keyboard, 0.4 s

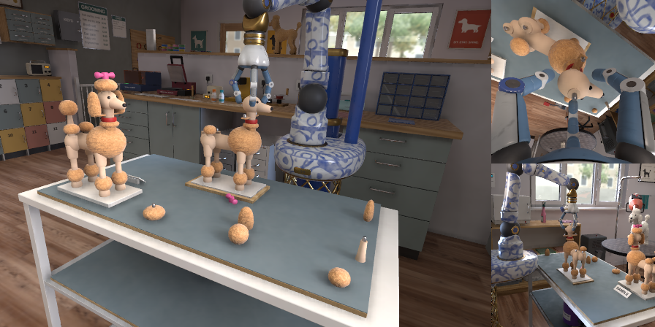R 22 84 860, 1 100 0, 89 -1 -47, 66, tips 0 -41 146, 36 21 146, -35 20 146. Base. Camera 385, 2 31 95, 100 -5 0

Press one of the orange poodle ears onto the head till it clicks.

> d43 r27 w13 e1 x17 thumb 0 10 -1 index -11 -6 -1 middle 11 -6 -2
